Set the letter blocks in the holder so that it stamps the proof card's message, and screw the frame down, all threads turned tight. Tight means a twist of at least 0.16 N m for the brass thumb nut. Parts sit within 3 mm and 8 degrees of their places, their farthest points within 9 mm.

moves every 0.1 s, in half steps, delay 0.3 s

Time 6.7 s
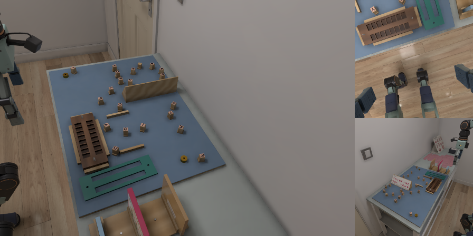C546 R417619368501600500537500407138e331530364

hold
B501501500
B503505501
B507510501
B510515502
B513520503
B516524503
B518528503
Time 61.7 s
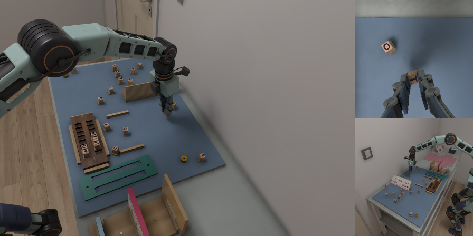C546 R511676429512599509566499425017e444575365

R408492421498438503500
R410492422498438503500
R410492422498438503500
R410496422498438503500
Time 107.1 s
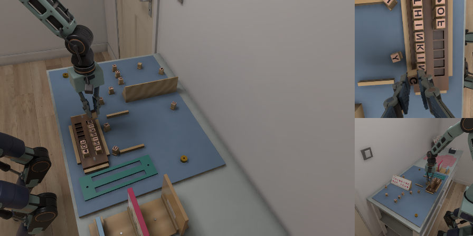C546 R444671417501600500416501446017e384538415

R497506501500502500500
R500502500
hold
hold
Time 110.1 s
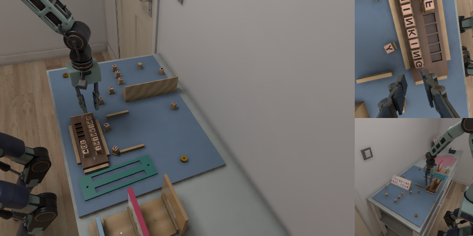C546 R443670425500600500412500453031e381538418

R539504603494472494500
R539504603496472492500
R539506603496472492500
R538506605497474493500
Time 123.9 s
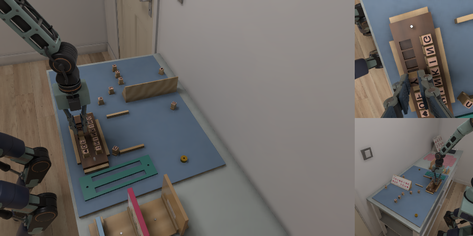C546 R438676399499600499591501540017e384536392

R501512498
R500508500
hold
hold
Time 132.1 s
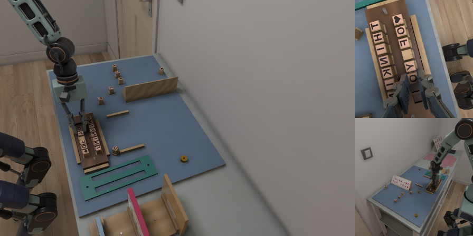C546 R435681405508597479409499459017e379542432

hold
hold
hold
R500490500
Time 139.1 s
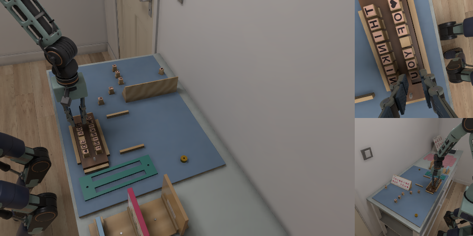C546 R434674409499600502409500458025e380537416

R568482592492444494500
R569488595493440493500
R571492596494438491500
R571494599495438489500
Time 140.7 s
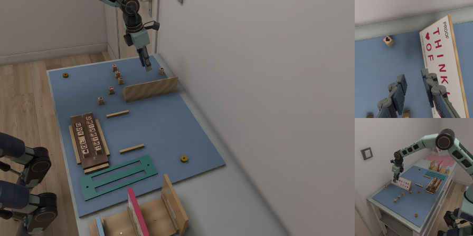C546 R490664488524596515555499416031e402560437

R545542559508464496500
R527544535505480496500
R513538516504492498500
R505524503
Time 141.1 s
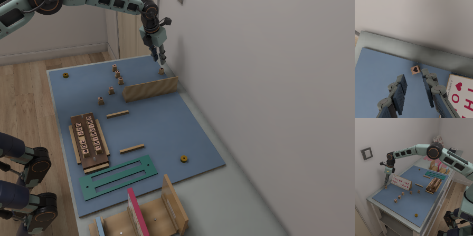C546 R503669507520594529583500444031e417580439

R503510499
hold
hold
hold
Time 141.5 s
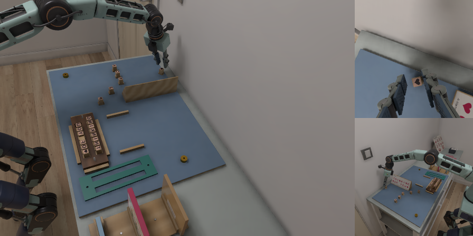C546 R506676510519593532586500449031e421592440

R503520499
R504538498
R502538497
R500522500501502498480
R500510500
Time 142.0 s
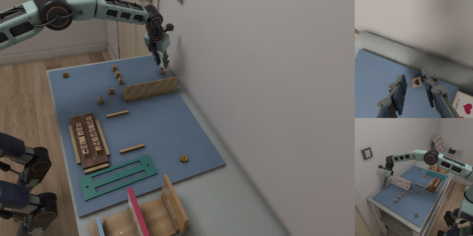C546 R506677510519593532586500449031e422593440

R500504500500500500500
hold
hold
hold
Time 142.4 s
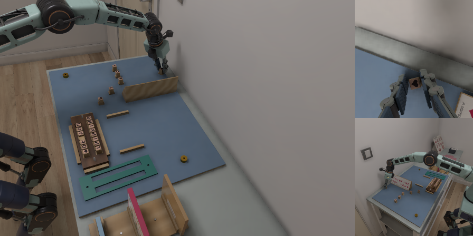C546 R506683510520593532586500448020e422595440

R500498500500500500493
R500488500500500500504
R498472499
R494454494500498500500
R488440485500496500500
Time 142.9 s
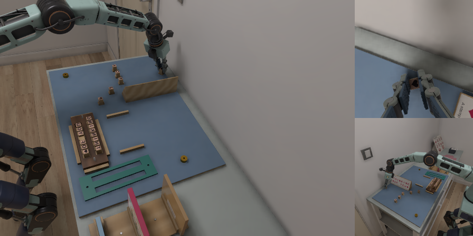C546 R506683510519593532586500449017e422595440

R471438461499490502500
R450444438499484502500e472394452
R437456419501478503500e469392436
R429468409499474502500
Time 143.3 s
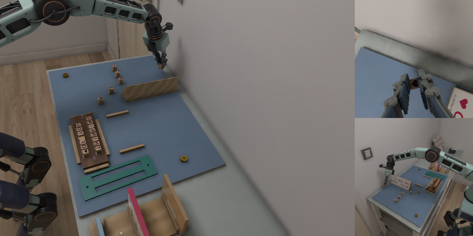C546 R504672508519592533587499451017e421588438

R428480406499472502500
R426484406499472502500
R424488405499472504500
R424490405499470504500
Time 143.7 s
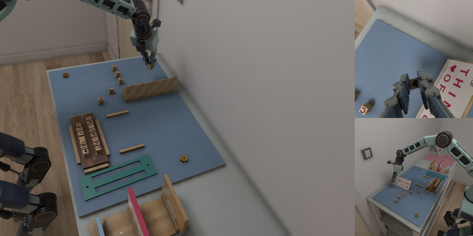C546 R491664489514592536594499466017e414564425

R427492408498470503500
R426494406499470502500
R427494405501470503500
R427496405499472504500
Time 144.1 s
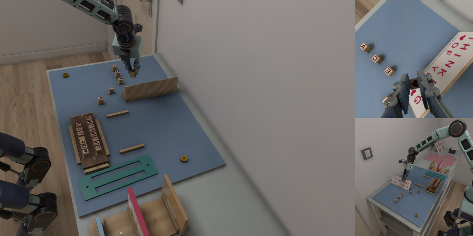C546 R474661469506592538599499487017e406550407

R427498405499472504500
R426500406499470502500
R427502405499470502500
R427504405501472503500
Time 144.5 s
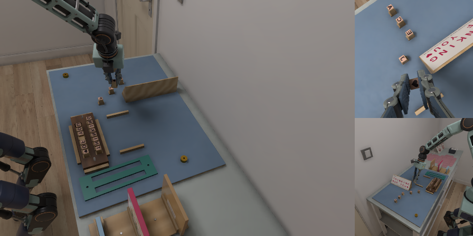C546 R458660448498593538600499508017e397542394

R427512408501472503500
R431522413499474502500
R446534430499480502500
R466542453499488502500
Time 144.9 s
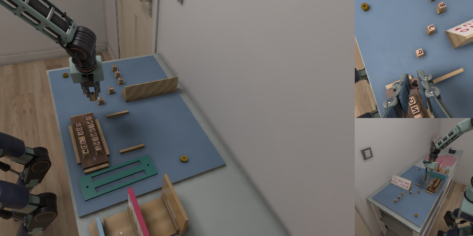C546 R442660427490593537596499529017e387537386

R483542474499492502500
R494532491
R499518497
hold
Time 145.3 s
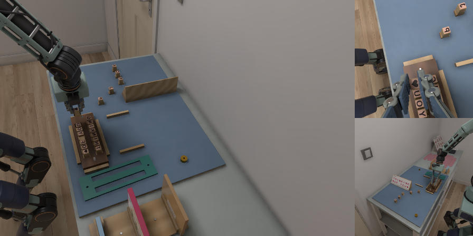C546 R431668414485593535591499541017e384537381

R500500500
hold
hold
R500514500498502499500
R500526500
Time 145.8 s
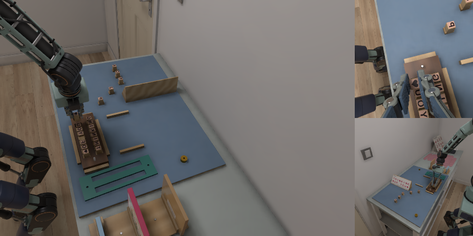C546 R431671413485593534591500542017e387538380

R500530500498502499500
R500526500
R499520502
R500516500
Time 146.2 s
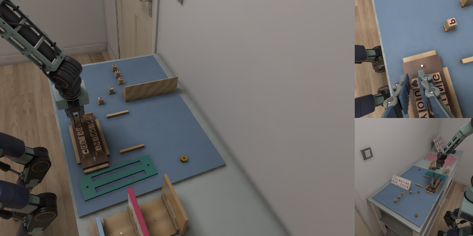C546 R431675413485593534591500541017e389539379

R500514500
R500514500
hold
hold
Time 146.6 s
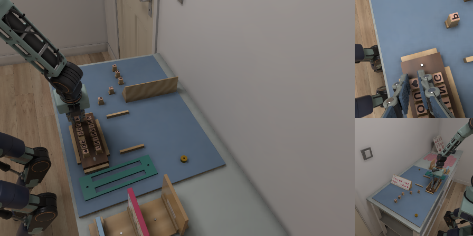C546 R431679413486593533591499541017e393541378

hold
R500500500500500500510
R500500500500500500508
hold
hold
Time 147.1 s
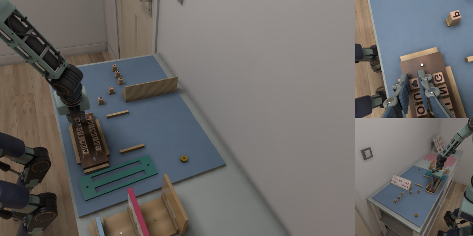C546 R431681413486593533591499541017e394542378

R500496500
R500486500e489492512
R500474500
R500466500
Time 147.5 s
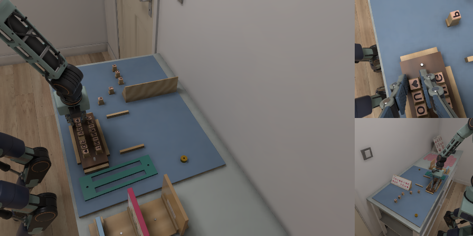C546 R431681413486593533591499541025e394542378

R500464500
R500468500
R500478500
hold
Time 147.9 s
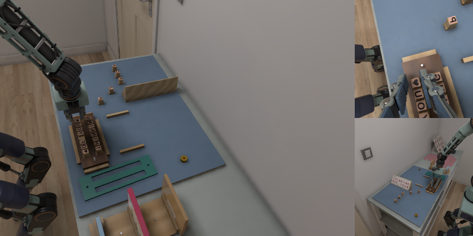C546 R431675413486593533591499540025e390539380

hold
hold
hold
hold
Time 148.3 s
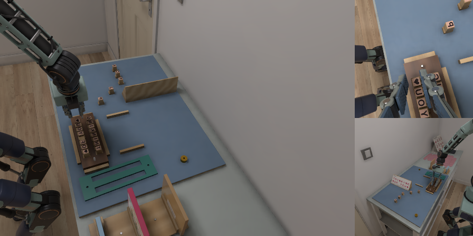C546 R431671413486593533591499541025e386537381

B500496500
B500489500
B500481500
B500475500
B500470500
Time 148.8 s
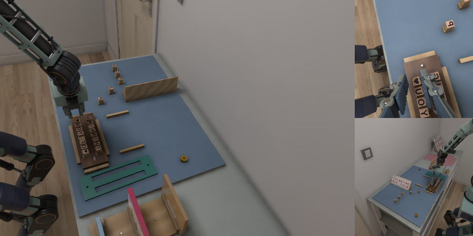C546 R431671412486593533591499541025e386537381

B500468500
B500469500
B500471500
B500475500
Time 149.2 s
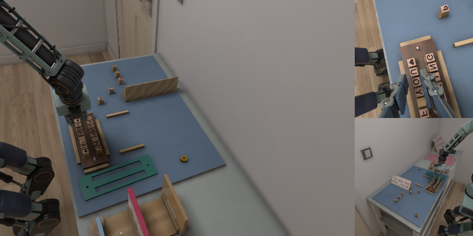C546 R436671402486593533591499541025e390537372

B500480500
B500488500
B500495500
hold
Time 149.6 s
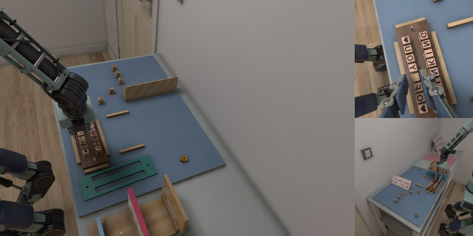C546 R441671390486593533591499541025e396537360

hold
hold
hold
hold
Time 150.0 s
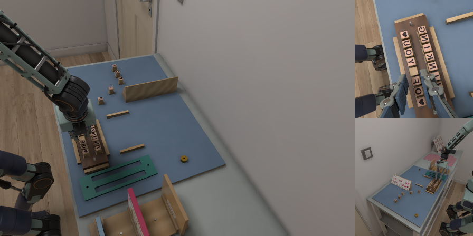C546 R442671388486593533591499541025e397537357

R508500496498508499540
R517502490497516498540
R526504483494528498540
R536506479489540498540
R545506472487550498540
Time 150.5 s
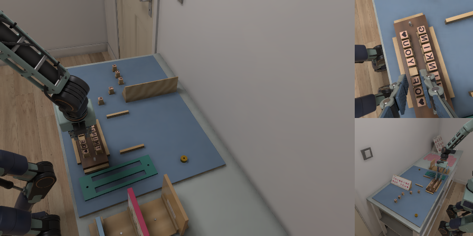C546 R443671388487593533592499538025e397537357

R553508468484560499540
R558512464483568500531
R560514461482572502500
R560512461482572505500
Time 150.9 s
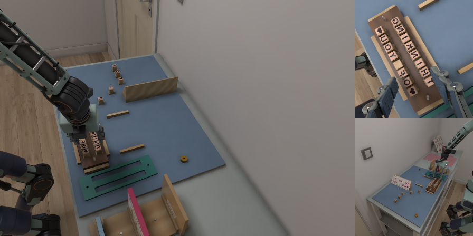C546 R450672383497596529599500510072e397537358

R561512464483570508500
R559514463484572509500
R556514463486570510500
R548514468489558509500
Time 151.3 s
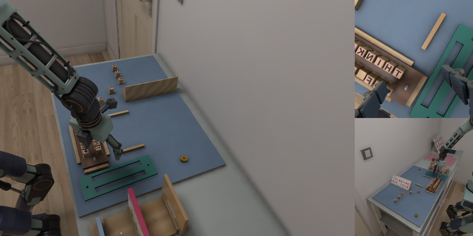C546 R463675375507599515591500459102e402539364

R541514475492546509500
R527516482494532506500
R515516488496518502500
R508510496
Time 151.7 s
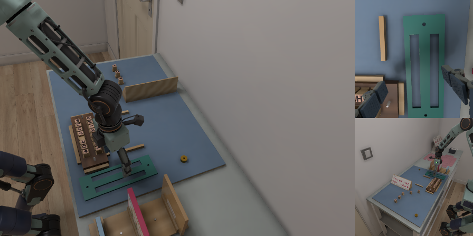C546 R475678368503600503560501420102e412545372

R503502499500502500500
hold
hold
R498522499501502498500
